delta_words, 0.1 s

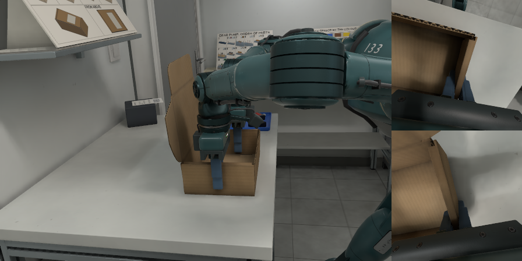R 89 362 943, -2 100 0, 21 0 98, 9. L 22 355 723, 0 100 0, -21 0 -98, 9. Base. Camera 387, -2 31 95, 100 8 0

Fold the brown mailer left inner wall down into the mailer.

R down 5 away 1 tipaway 0 close 5 L down 13 away 1 tipaway 0 close 5 B500500500
